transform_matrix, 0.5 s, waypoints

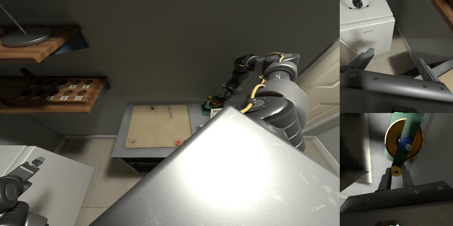R 287 -786 175, 0 0 -100, 98 -22 0, 25. L 512 324 337, 69 21 -69, 29 -96 0, 110. Base. Head -41 54. Camera 105 -48 811, 45 -38 -81, -65 -76 0
right matrix: 0.217 0.976 0.000 0.287 0.976 -0.217 -0.005 -0.786 -0.005 0.001 -1.000 0.175; gripper: 0.025
left matrix: 0.665 0.294 0.687 0.512 0.201 -0.956 0.214 0.324 0.720 -0.004 -0.694 0.337; gripper: 0.110
base: 0.000 0.000 0.000
head: -0.708 0.939

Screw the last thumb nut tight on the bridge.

right matrix: 0.209 0.978 0.000 0.287 0.978 -0.209 -0.005 -0.788 -0.004 0.001 -1.000 0.176; gripper: 0.040
left matrix: 0.665 0.294 0.687 0.512 0.201 -0.956 0.214 0.323 0.719 -0.004 -0.695 0.337
